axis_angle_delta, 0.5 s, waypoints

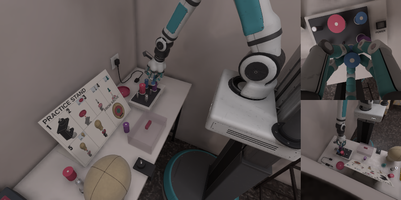R 526 -125 182, 24 -7 -97, -89 -42 -19, 23, tips 0 -17 145, 18 -6 146, 12 17 146, -12 18 146, -17 -6 146. Base. Camera 204 607 772, 30 -65 -70, -90 -44 3

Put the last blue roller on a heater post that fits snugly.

position: -0.1 2.4 -1.4; rotation: 0.14 0.07 0.99 2.9; gripper: 0.9; thumb: 0.0 0.8 -0.4; index: -1.2 0.4 -0.6; middle: -0.8 -1.1 -0.7; ring: 0.9 -1.3 -0.8; little: 1.4 0.7 -0.9
base: 0.0 0.0 0.0
